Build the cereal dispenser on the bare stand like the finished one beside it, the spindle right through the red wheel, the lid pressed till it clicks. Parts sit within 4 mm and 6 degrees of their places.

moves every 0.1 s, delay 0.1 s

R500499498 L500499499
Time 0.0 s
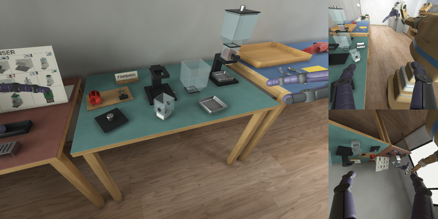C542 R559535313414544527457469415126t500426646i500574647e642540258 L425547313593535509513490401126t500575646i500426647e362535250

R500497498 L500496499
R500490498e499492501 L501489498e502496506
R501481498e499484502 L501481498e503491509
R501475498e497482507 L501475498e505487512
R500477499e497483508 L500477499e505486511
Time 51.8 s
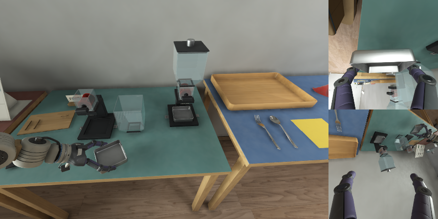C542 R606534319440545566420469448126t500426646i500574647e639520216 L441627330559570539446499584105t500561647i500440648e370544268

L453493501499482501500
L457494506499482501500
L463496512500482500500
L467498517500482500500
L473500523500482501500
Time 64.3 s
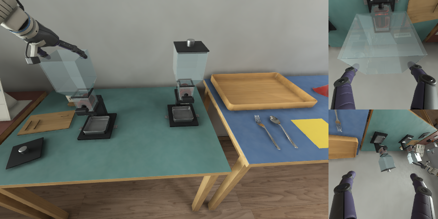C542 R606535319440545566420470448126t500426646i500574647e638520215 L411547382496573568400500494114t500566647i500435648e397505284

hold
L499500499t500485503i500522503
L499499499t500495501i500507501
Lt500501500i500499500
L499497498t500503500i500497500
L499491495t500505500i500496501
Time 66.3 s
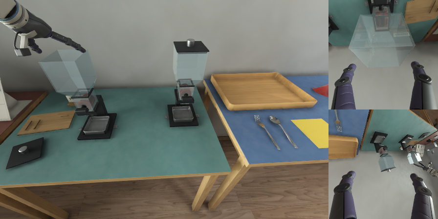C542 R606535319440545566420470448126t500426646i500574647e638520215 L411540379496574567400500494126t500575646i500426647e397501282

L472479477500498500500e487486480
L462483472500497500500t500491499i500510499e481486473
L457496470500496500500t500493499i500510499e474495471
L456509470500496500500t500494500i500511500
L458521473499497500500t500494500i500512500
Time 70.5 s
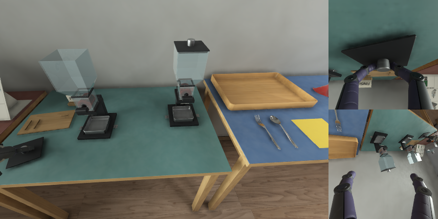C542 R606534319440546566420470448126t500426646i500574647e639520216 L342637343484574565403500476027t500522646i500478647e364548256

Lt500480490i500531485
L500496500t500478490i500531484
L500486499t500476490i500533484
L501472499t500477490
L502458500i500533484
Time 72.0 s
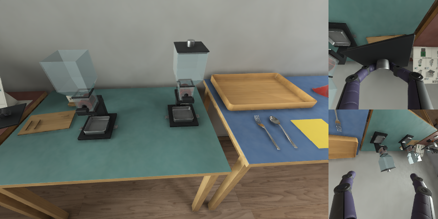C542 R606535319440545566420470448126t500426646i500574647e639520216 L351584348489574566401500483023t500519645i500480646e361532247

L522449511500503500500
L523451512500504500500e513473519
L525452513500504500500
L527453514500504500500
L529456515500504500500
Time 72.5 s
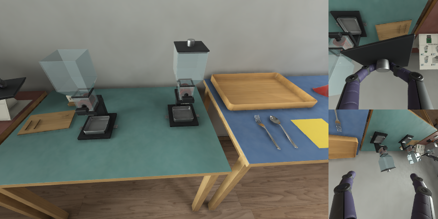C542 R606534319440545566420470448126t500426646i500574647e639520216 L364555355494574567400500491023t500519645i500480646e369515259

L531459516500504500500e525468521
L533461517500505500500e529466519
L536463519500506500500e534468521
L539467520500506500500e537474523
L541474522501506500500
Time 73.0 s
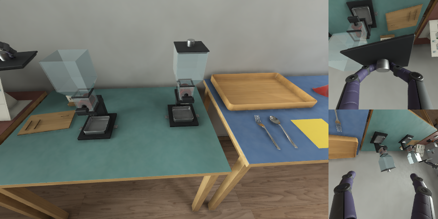C542 R606535319440545566420470448126t500426646i500574647e639520216 L382535365500575567400500500023t500519645i500480646e385499270

L543482523501506500500
L543492524500507500500
L541501523500508500500
L534509518501507500500
L526514514501506500500
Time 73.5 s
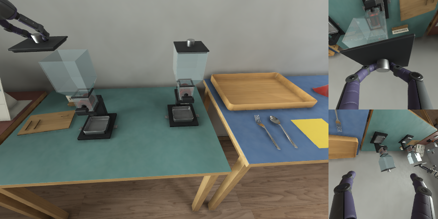C542 R606535319440546566420470448126t500426646i500574647e638520215 L402529377507575566401500511023t500519645i500480646e400496280

L515515508500504500500
L507512503
L503507500
L500501498501501499500
hold
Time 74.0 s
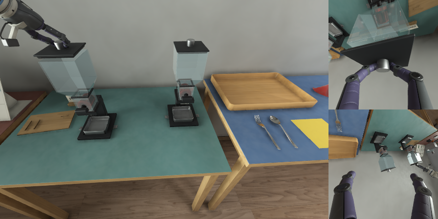C542 R606535319440545566420470448126t500426646i500574647e638520215 L411536382511575565401500517023t500519645i500480646e402500284

hold
hold
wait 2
L498499498t500478491i500534483
L498499497
L498499497
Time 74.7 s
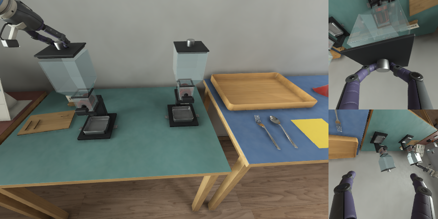C542 R606535319440545566420469448126t500426646i500574647e638520215 L411536382512574566402500518023t500519645i500480646e400500283

hold
hold
L498503500499501500500
L498506501498502500500
L499508501
L499509499
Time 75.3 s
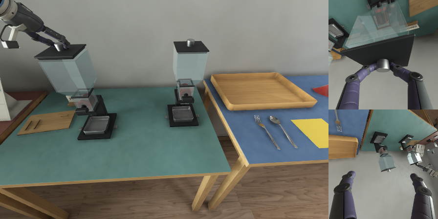C542 R606535319440545566420470448126t500426646i500574647e639520215 L410538382513575565402500520023t500519645i500480646e401501284

L498511498
L499512498
L499515498
L499519498
L499520498
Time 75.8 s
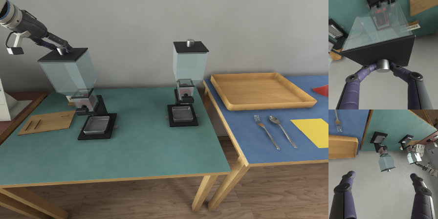C542 R606535319440545566420470448126t500426646i500574647e638520216 L410541383513574566402500520022t500519645i500480645e397503284

L498518499
L498512499
L498505499
L498500499
L498495499
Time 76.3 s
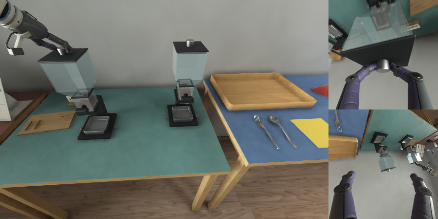C542 R606535319440545566420470448126t500426646i500574647e638520217 L410541383513574565402499520022t500519645i500480645e398503285

L499494498
Lt500477490i500533484
hold
hold
hold
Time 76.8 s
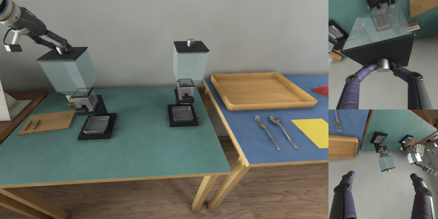C542 R606535318440545566420470448126t500426646i500574647e639520215 L411540382513576564402500520023t500519645i500480645e401502284

hold
L499501498t500482493i500526489
L499503498t500494498i500509497
Lt500501500i500499500
Lt500503500i500497500
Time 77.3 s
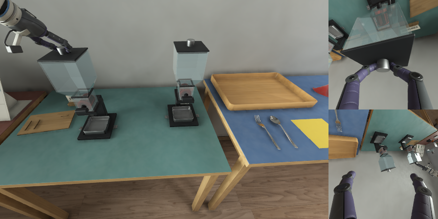C542 R606535319440545566420470448126t500426646i500574647e639520215 L411541382513575564402500520024t500520645i500479646e400502284

Lt500505500i500496500
L499499498t500518500i500483500
L498491494
L495481488t500512500i500488500
L487473479i500495500
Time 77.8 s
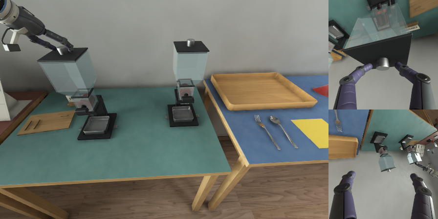C542 R606535319440545566420469448126t500426646i500574647e638520215 L410537380513575564402500520059t500538646i500463646e400500283

L478471473
L472473470
L471477471
L477483477e491489482
L484488484e495490486
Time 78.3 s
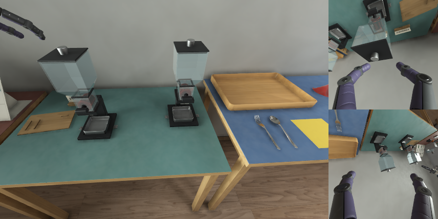C542 R606535319440545566420470448126t500426646i500574647e639520216 L398524367514575565402500520061t500539646i500462646e393494273

L492494491e499495493
hold
hold
hold
hold
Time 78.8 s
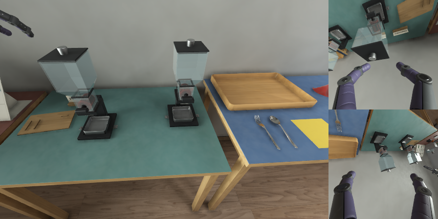C542 R606535319440545566420469448126t500426646i500574647e639520216 L396523365513575564402500520061t500539646i500462646e393493271

hold
hold
hold
hold
hold
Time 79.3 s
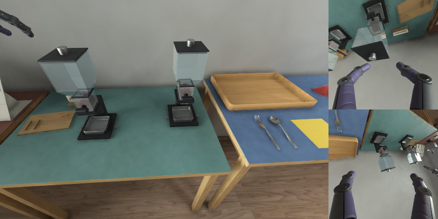C542 R606535319440545566420470448126t500426646i500574647e639520216 L396523365513575564402500520061t500539646i500462646e393492271

hold
hold
hold
hold
hold
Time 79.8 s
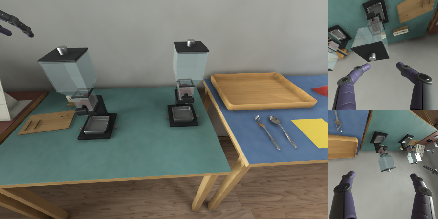C542 R606535319440545566420470448126t500426646i500574647e639520216 L396523365513575564402500520061t500539646i500462646e393492271

done
